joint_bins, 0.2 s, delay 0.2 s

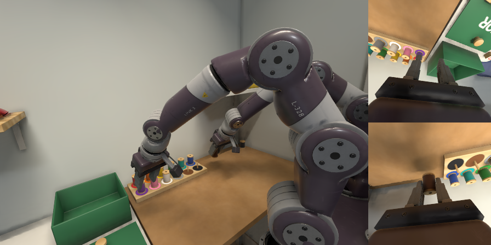R joints -30 4 34 92 -43 26 66, 504 -7 895, 56 -2 -83, 2 100 -1, 31. L joints 33 -9 27 106 20 31 -38, 413 374 942, 46 9 -88, -18 98 1, 41. Torso joints 544. Base. Camera -58 519 1246, 81 -52 -25, -55 -83 -7

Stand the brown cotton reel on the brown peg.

117 143 122 112 134 137 126 79 128 128 128 128 128 128 128 112 128 128 128 128
